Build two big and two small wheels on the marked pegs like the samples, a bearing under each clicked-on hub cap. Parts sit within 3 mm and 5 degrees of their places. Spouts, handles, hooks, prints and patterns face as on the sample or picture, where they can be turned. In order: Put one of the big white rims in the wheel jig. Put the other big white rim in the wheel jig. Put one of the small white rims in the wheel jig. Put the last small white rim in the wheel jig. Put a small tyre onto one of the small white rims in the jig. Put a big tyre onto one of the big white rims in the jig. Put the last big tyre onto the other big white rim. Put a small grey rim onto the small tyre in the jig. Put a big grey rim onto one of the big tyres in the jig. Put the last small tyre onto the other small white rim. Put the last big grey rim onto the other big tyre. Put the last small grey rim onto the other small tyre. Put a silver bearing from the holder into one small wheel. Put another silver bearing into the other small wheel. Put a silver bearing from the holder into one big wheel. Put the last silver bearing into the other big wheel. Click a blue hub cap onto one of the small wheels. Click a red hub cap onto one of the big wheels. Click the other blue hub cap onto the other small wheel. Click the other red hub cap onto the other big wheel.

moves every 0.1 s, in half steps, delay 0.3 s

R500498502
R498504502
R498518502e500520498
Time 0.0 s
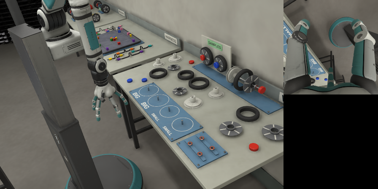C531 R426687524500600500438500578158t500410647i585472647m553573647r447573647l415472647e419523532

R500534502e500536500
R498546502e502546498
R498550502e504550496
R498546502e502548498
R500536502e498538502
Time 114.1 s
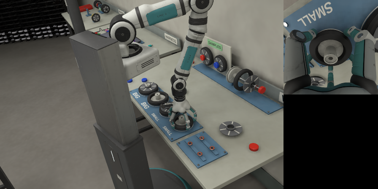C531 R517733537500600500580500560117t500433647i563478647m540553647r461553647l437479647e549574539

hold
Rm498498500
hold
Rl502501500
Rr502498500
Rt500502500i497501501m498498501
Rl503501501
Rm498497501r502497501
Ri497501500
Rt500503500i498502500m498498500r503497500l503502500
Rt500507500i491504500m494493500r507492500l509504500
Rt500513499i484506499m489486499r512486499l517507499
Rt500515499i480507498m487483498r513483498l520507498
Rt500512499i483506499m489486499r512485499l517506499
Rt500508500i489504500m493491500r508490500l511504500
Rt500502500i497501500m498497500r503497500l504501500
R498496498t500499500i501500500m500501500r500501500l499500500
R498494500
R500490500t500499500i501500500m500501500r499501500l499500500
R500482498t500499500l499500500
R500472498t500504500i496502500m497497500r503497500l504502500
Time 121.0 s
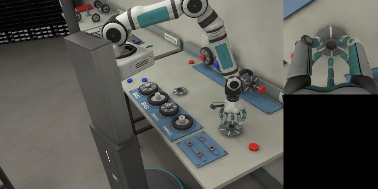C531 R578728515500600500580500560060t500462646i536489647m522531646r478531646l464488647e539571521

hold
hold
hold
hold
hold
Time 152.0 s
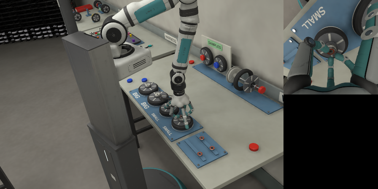C531 R517724537500600500590500543022t500481632i612463630m511515633r489516633l390464632e536562537

Rt500503498i497501503m498497498r502497498l501500500
Rt500502500i500501500m499498500r501498500l498499498
Rt500502500i499501501m499499500r501499500l498499498
Rt500502499i495502504m499498499r501498499l500500499
Rt500499500i501499499m500500501r500500501l497499497
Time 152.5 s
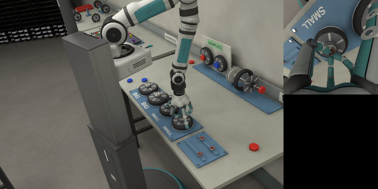C531 R517724537500600500590500543012t500486631i612463630m508511632r492511632l391465633e536562537

R498500498t500501499i500499500m499499499r501499499l498499498
R498502498t500499502i503499497m500500501r500500501l495498495
R498506500t500501500i501500499m499499499r501499499l497499497
R498510500t500502499i495502504m498498498r502498498l500501500
R498512500t500500501i501500499m500500501r500500501l496499496
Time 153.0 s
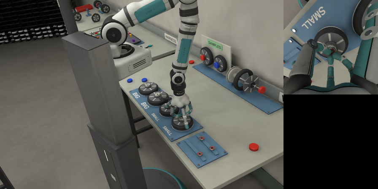C531 R517724537500600500591500543009t500488631i611464630m507510632r492510632l391464632e536562537

R498512498m500501501l496499496
R498510498t500497503l494498494
Rt500497503r499502503l496498496
Rt500496504m501502503r499503504
Rm501503503
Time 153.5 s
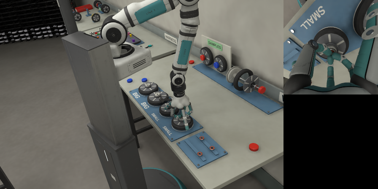C531 R517726537500600500590500543005t500490630i611464630m507509631r493508630l391465633e537564537

Rt500493504m503505503r498506504l497499497
R498500500t500488505m505509504r495510505
R498492498t500486505m506511504r494512505
R498484496t500488503m505509502r494510503
R500478488t500496501m502502500r497503500
R507482464t500500498m501500499r499500498
R510488438t500500498m502501499r498501498
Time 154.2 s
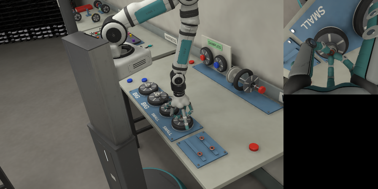C531 R517725537500600500590500543021t500481634i612464629m510515634r490515634l389464631e537563537

R515492417r498501499
R517494409t500499499
R517496405
R517498405
R519498405
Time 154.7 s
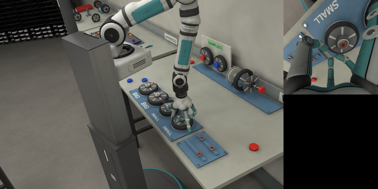C531 R520721524500600500591500543032t500476633i612464629m514519633r486520633l389464631e534558521

R519500405
R519504405
R519508407
R517518415
R514528426
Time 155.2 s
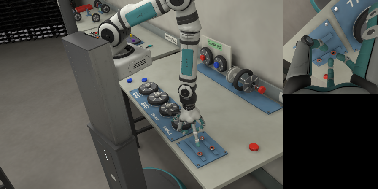C531 R525721497500600500590500543033t500475633i612464629m514520633r485520633l389464631e525557497

R510534448
R507536470
R502528488
R500518496
R500510500
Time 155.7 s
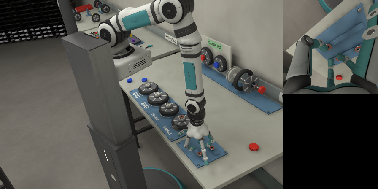C531 R530728476500600500590500543033t500475633i612464629m514520633r485520633l389464631e520564484

R500504502
hold
R498500502
hold
hold
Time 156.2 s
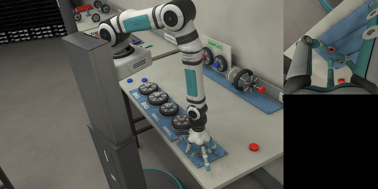C531 R530733474500600500590500543033t500475633i612464629m514520633r485520633l389464631e520569482

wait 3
R500498502
hold
R498498502
hold
hold
R500506502
R500512502
